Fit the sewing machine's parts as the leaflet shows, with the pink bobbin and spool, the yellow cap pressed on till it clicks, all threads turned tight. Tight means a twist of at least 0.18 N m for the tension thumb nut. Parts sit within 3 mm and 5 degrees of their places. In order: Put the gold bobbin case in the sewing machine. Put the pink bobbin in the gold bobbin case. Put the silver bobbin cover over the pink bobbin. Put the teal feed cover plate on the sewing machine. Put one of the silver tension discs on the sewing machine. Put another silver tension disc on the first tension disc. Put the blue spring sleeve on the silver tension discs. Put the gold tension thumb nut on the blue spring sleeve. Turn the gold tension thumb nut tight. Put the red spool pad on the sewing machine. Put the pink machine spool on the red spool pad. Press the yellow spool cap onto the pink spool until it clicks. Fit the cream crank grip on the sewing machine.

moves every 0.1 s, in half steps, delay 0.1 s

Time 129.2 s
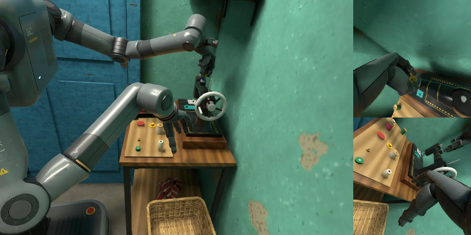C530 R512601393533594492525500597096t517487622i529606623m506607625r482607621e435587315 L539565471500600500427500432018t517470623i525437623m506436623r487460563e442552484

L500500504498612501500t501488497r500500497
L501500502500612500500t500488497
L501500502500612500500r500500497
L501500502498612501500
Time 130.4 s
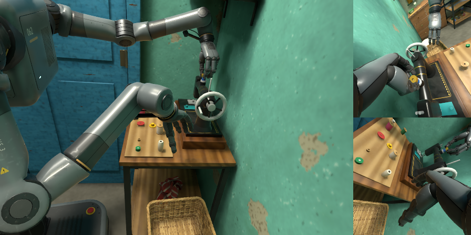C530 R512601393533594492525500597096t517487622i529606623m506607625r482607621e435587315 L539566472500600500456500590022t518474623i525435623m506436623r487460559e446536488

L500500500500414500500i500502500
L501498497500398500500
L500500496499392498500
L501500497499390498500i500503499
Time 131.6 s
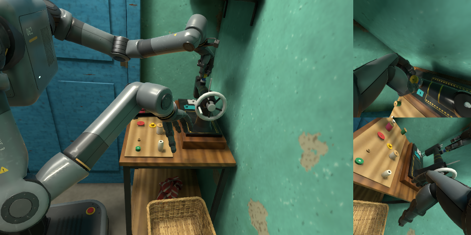C530 R512601393533594492525500597096t517487622i529606623m506607625r482607621e435587315 L539565472501600500447500415020t516471623i525436624m506436624r487459565e446550480

L499502503498598501500t502485496i500505499m500506498r500500497
L498502505498610501500r500500497
L502502504500612500500i500504499m500506498r500500497
L503502501500612500500t500486496i500505499
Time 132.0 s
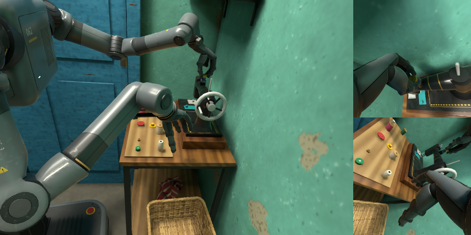C530 R511601393533594492525500597096t517487622i529606623m506607625r482607621e435587315 L539565471500600500403500474017t518470623i525437624m506437624r487459561e436551492

L501500502498612501500r500499497
L502500504497612499500
L502500504497612499500
L502500504497612499500t499488497i500504499m500505498r500499499
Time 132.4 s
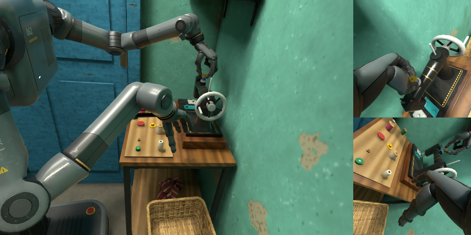C530 R511601393533594492525500597096t517487622i529606623m506607625r482607621e435587315 L538565472499600501415499552017t517470623i525437624m506436624r487458558e436546496

L503500501497602499500t500495499i500502499m500502499r500500499
L503500501497590499500t500501500i500499500m500500499r500500501
L503498501497578499500t500501500m500499500r500501501
L502498499497548499500t500502500i500498500m500498500
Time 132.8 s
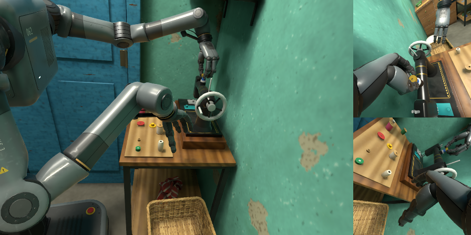C530 R512601393533594492525500597096t517487622i529606623m506607625r482607621e435587315 L539565472500600500465500594020t518472623i525435624m506435623r487458558e448533486

hold
L500498500500504500500
hold
hold
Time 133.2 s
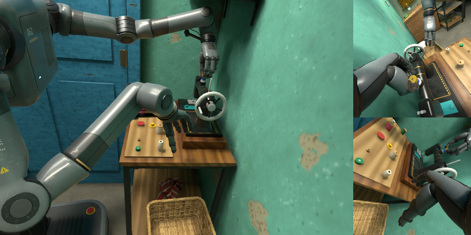C530 R512601393533594492525500597096t517487622i529606623m506607625r482607621e435587315 L539565472500600499473500596023t518474623i525434624m506434624r487459558e450530483

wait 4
Lt499499499
hold
hold
L500500500500468500500
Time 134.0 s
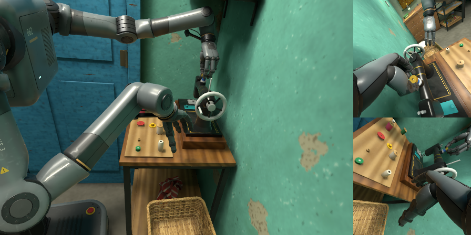C530 R512601393533594492525500597096t517487622i529606623m506607625r482607621e435587315 L539565472500600499473500596023t517473623i525434624m506434624r487459558e450530483

L501500497500436500500t500498500
L497502499500418500500
L499500498499406498500
L501500497499396498500
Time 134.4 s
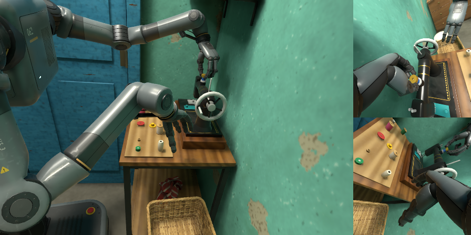C530 R512601393533594492525500597096t517487622i529606623m506607625r482607621e435587315 L539565472500600500425500566022t517472623i525434624m506434624r487459558e438543494

L501500497500392500500t501500500
L501500497500390500500
L501500497500390500500
L502500499500390500500
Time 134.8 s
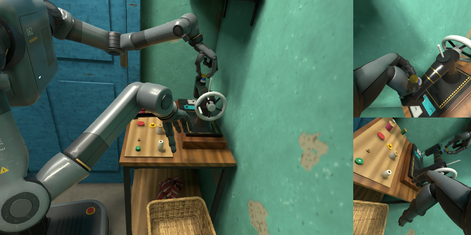C530 R512601393533594492525500597096t517487622i529606623m506607625r482607621e435587315 L539566472500600499400500492023t517473623i525434624m506434624r487459558e434549496

L502498499502390499500
L502498499503390501500t500501501i500502501m500502501r500501508
L501500502501390502500i500503501m500503501
L500500500503414501500i500501500m500501500
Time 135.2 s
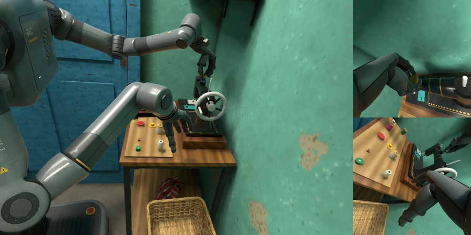C530 R512601393533594492525500597096t517487622i529606623m506607625r482607621e435587315 L539566472501600498437499422023t517475624i525435625m506435624r487460564e443549484

L499500498503496501500t500493498i500501499m500500499r500500501e504492500
L500500500501572502500t501487496i500503498m500502498r500500497
L497500504499606503500t501482495i499507498m500508497
L497498504500610500500t500485496m500508498r500500497
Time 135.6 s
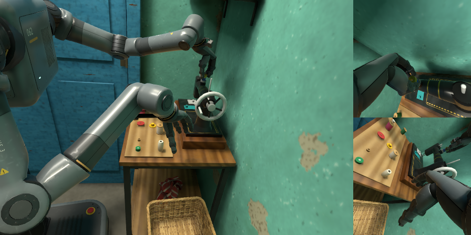C530 R512601393533594492525500597096t517487622i529606623m506607625r482607621e435587315 L539566471500600499416500445017t519470623i525438623m506436623r487460564e439550489

L499498503500610500500r500500497
L501500502500610500500
L500500504498612501500r500500497
L500498504498612501500t498486496r500500497
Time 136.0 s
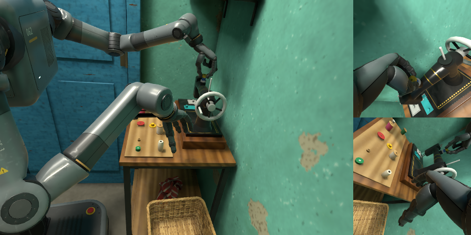C530 R512601393533594492525500597096t517487622i529606623m506607625r482607621e435587315 L539566471500600500403500522016t519470623i525439624m506437624r487460561e434548497

L502498504498612501500
L502498504497608499500t499491498i500503499m500504498
L502498504497596499500t500498500i500501500m500501500r500500501
L504498503498586501500t500501500i500499500m500499500r500500502
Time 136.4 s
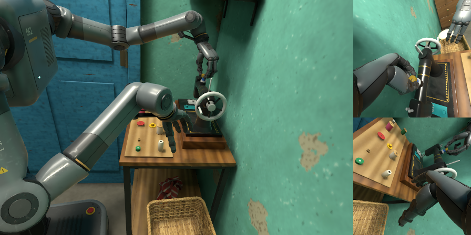C530 R512601393533594492525500597096t517487622i529606623m506607625r482607621e435587315 L538566472500600500445500584017t520470623i525438624m506436624r487460558e442539492

L503498501500552500500t499501500i500499500m500499500
L502498499500490500500t499502500i500499500m500498500
L500498500500442500500i500499500
L498500501499418498500t499499499
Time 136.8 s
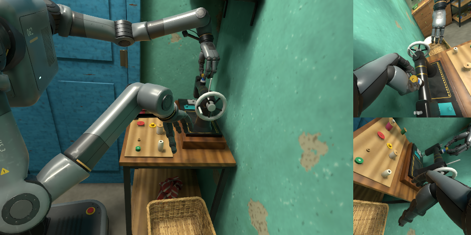C530 R512601393533594492525500597096t517487622i529606623m506607625r482607621e435587315 L539566472500600500446499584022t519473624i525436624m506434624r487460560e443538491

L500500500499402498500
L501500497500394500500
L501500497498390501500i500502499
L501500497499390498500
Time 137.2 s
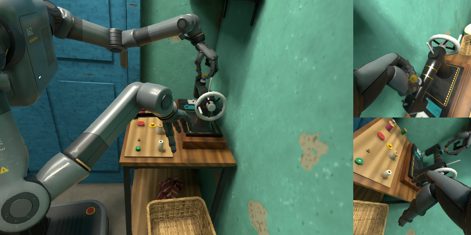C530 R512601393533594492525500597096t517487622i529606623m506607625r482607621e435587315 L539566472499600500403500524023t519473623i525435624m506434624r487460560e434546498

L502500499499390498500
L503500501500390500500
L503498501500390500500t499501501i500497501r500500502
L500498500503390501500r500500506e552490438
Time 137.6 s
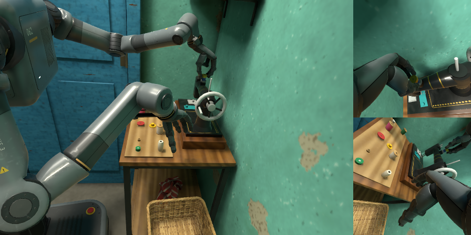C530 R512601393533594492525500597096t517487622i529606623m506607625r482607621e435587315 L539566472501600499415500447023t518474623i525435624m506434624r487460561e438549491

L500498500503390501500t499494499i500500501m500502499r500500505
L500498500503444501500t500487497i500506499m500506498r500499500
L500500500501532502500t501484496i499508498m500508498r500500497
L500500504499590503500r500500497e454506566
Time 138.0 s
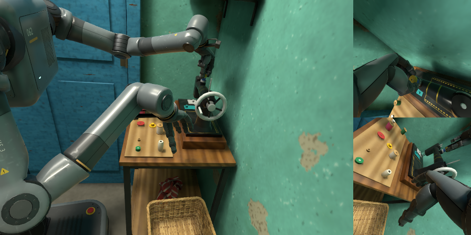C530 R512601393533594492525500597096t517487622i529606623m506607625r482607621e435587315 L539566471500600500438500422019t516471623i525437624m506437623r487459563e444548485

L499500503498608501500t502486496m500506498r500500497
L501500502500612500500r500500497
L501500502500612500500t500486496i500506498
L500500500498612501500t499486496r500499497
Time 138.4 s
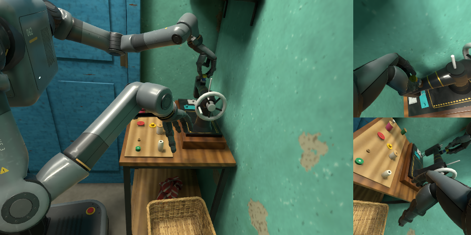C530 R512601393533594492525500597096t517487622i529606623m506607625r482607621e435587315 L539566472500600500400500490017t518471623i525437624m506438623r487460560e434548497

L501500502498612501500
L501500502497612499500
L501500502497612499500i500505499r500499499
L503498501498604501500t499494498i500503499m500503499
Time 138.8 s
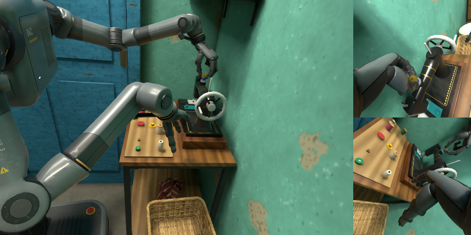C530 R512601393533594492525500597096t517487622i529606623m506607625r482607621e435587315 L539566472500600500424500566017t518470623i525436624m506438623r487458558e437542496

L503498501498592501500t500501500i500501500m500501500r500500501
L502498499497582499500t500501500i500499500m500499500r500501501
L499498498497554499500t500502500i500499500m500498500
hold
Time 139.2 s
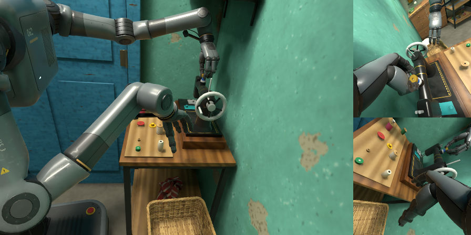C530 R512601393533594492525500597096t517487622i529606623m506607625r482607621e435587315 L539566472500600499471501596021t518473623i525435624m506437623r487459558e449530484

L497498499500504500500
Lt500499500
L500498500500498500500
L502500499500474500500
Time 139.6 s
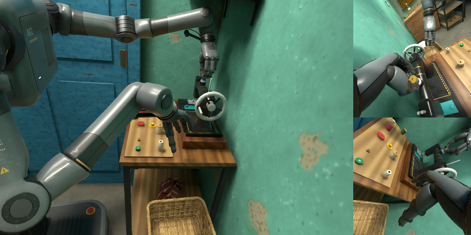C530 R512601393533594492525500597096t517487622i529606623m506607625r482607621e435587315 L539566472500600499473501596022t518473623i525435624m506435623r487459558e450530484

L502500499500442500500
L498500501500422500500
L498500501500408500500t500498500
L499500498500396500500
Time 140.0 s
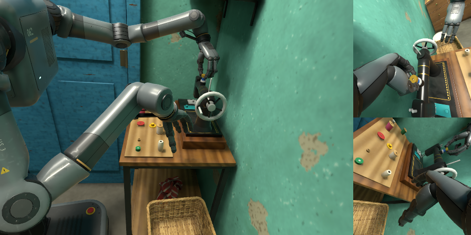C530 R512601393533594492525500597096t517487622i529606623m506607625r482607621e435587315 L539566472500600500427500569022t518473623i525434624m506435623r487459558e438541496

L501500497499390498500t500499500i500501500
L503500496499388498500
L502500499500388500500
L502500499500388500500
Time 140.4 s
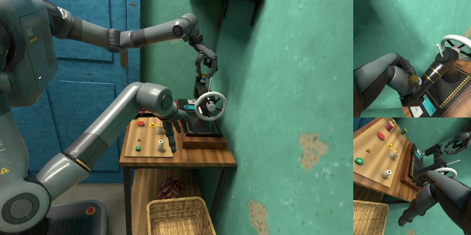C530 R512601393533594492525500597096t517487622i529606623m506607625r482607621e435587315 L539566472500600500400500494022t518473623i525435624m506435623r487459558e434547498

L502498499500388500500
L502498499502388499500t499500500i500499500m500500501r500501509e549492444
L501498502503388501500t499497500i500500501m500499501r500501508
L501498502503402501500t500491498i500503499m500502499r500500505
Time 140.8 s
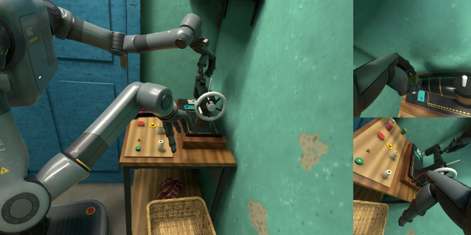C530 R512601393533594492525500597096t517487622i529606623m506607625r482607621e435587315 L539566472501600499437500423024t516475624i525434624m506435624r487460565e443546487

L500500500501480502500t502484496i500506498m500505498r500499498
L500502500501562502500t502483496i500506498m500505498r500500497
L499502503500602500500t502486496i500505499m500506498r500500497e448508573
L498500505498612501500m500506498r500500497
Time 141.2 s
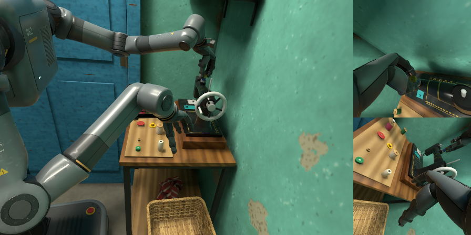C530 R512601393533594492525500597096t517487622i529606623m506607625r482607621e435587315 L539566471501600500421501439017t517470623i525438624m506436623r487460563e440547491

L502502504499612503500t500487496
L504502503501612502500r500500497
L501502502500614500500
L500500504498614501500t499486496r500499497
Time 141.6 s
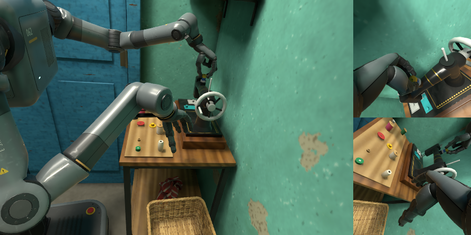C530 R512601393533594492525500597096t517487622i529606623m506607625r482607621e435587315 L539566471500600501401500517017t518470623i525438624m506437623r487459559e433545499

L502500504498614501500
L502500504498610501500t499490497i500503499m500504498
L504500503497600499500t500497499i500501499m500501499r500501501
L504500503498588501500t500501500i500499500m500499500
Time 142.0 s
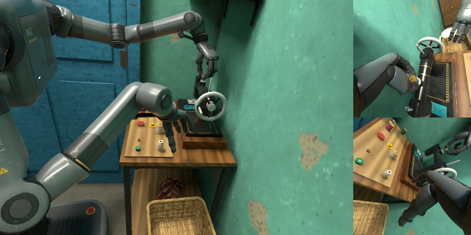C530 R511601393533594492525500597096t517487622i529606623m506607625r482607621e435587315 L538566472500600501442500582018t518471623i525437624m506436623r487459558e441537494

L503498501498564501500t500501500
L502500499498504501500t499502500i500499500m500499500
L501500497498448501500m500499500
L497500499499420498500
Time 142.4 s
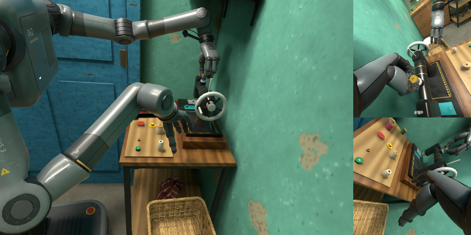C530 R512601393533594492525500597096t517487622i529606623m506607625r482607621e435587315 L539566472500600500455499589023t518474623i525435624m506435623r487460559e446533489

L497498499499404498500t500498500
L501498497500392500500i500501500
L503500496500388500500t500499500
L501500497499388498500
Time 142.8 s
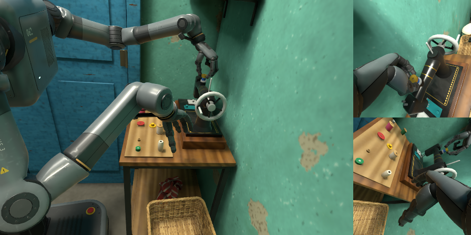C530 R512601393533594492525500597096t517487622i529606623m506607625r482607621e435587315 L539566472500600500404499527022t517473623i525435624m506435623r487460559e433544500

L502500499499388498500
L502500499500388500500
L502498499500388500500e546496452
L501498502500388500500t499500500i500502501m500503501r500500508
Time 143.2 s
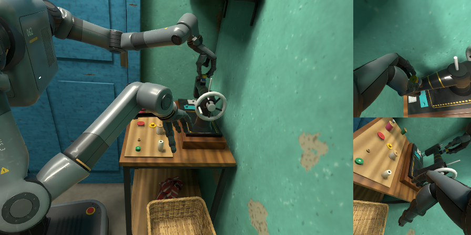C530 R512601393533594492525500597096t517487622i529606623m506607625r482607621e435587315 L539566472500600499415500448023t517474623i525435624m506435623r487460559e438546494

L501498502503386501500t500495499i500500501m500500501
L500500500503428501500t501489497i500503499m500503499r500499504
L501500497501516502500t502483496i500505498m500504498r500500497
L501500502499584503500r500500497e458504560
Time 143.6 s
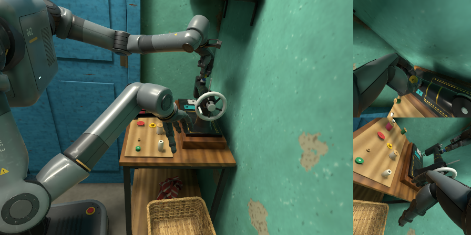C530 R512601393533594492525500597096t517487622i529606623m506607625r482607621e435587315 L539566471501600500443500418018t516471623i525437624m506436623r487459564e444545486

L499500503501608502500t502485497i500505499m500505499r500500497
L501500502500612500500r500500497
L503500501499614503500t500487496
L503500501498614501500m500504498r500500497
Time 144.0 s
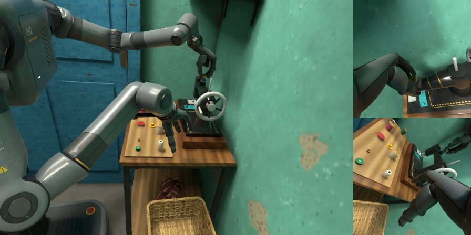C530 R511601393533594492525500597096t517487622i529606623m506607625r482607621e435587315 L539566471500600500401500484017t518470623i525437624m506437624r487460560e434545498

L501500502498612501500
L501500502500614500500
L503500501498614501500t498487496r500499498
L502498499497608499500t498493498i500504499m500502499r500499499
